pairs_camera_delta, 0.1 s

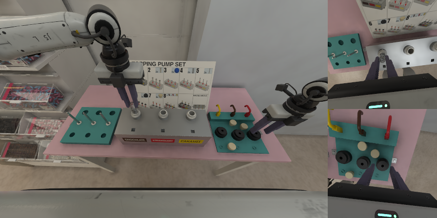R 457 102 518, 0 62 79, 100 3 -2, 56. L -127 -21 439, 0 61 79, 100 2 -2, 22. Base. Head 0 52. Camera 516, 0 -61 -79

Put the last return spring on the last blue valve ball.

L: position x=+0 y=+5 z=+6 grip=-7 | head pan=+0.1 tilt=+0.0
